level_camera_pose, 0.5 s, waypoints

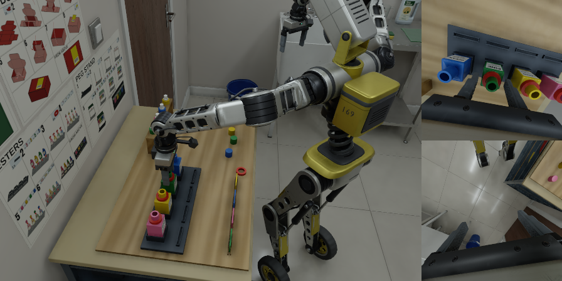R 373 604 1388, 0 100 0, -82 0 -57, 110. L -123 789 767, 0 100 0, -13 0 -99, 56. Base. Camera 899, 1 64 77, 100 -2 0
R593651597500600500418500443110 L469697442500600500487500401056 B500500500

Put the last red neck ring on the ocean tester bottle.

L475691442502600500490500401056
